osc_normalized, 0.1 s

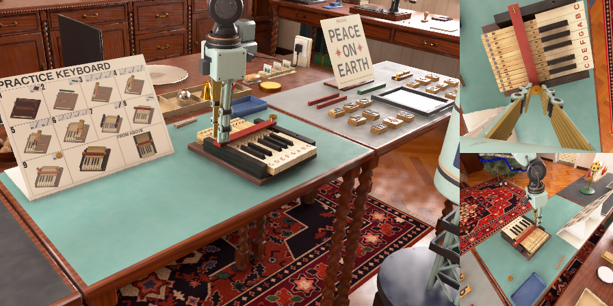R 689 -485 100, 0 0 -100, 33 94 0, 25. Base. Camera 1451 386 624, -60 -66 -45, -75 66 3

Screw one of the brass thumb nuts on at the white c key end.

[0.000, 0.000, 0.000, 0.000, 0.000, 0.000, 0.55, 0.000, 0.000, 0.000]
